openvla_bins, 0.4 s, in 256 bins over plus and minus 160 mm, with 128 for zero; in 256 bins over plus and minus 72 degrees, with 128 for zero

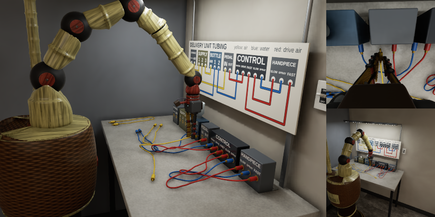R 143 128 1276, 1 97 26, 33 24 -91, 13. Base. Camera 516, 2 -97 -26

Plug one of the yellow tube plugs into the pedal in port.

133 133 131 128 128 128 1 128 128 128
